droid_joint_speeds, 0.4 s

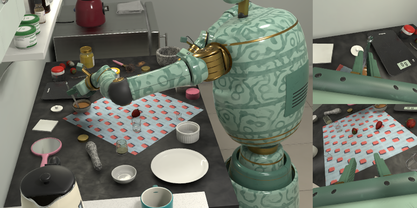R joints 99 39 -106 129 50 -31 -132, 432 32 106, 22 80 -56, 97 -26 0, 44. L joints 88 62 -90 98 33 -58 -82, 688 402 95, 84 21 -50, 24 -97 0, 11. Torso joints 205. Base. Camera -746 1470 1016, 58 -65 -49, -76 -65 -3

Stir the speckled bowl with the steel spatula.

[0.00, 0.00, 0.00, 0.00, 0.00, 0.00, 0.00, 0.60, -0.03, -0.09, 0.03, 0.12, 0.02, -0.24, 0.15, 0.94, 0.000, 0.000, 0.000, 0.000]
